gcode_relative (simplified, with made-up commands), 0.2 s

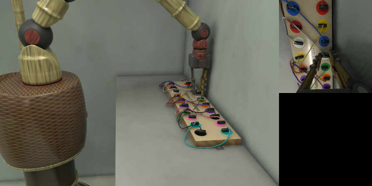R 723 -160 53, 5 -1 -100, 96 -29 5, 27. Base. Camera 56 -1056 475, 35 86 -37, 93 -37 0

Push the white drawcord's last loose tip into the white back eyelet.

G91 G1 X1.3 Y0.2 Z2.7 A0.1 B0.2 C0.0 S37.6
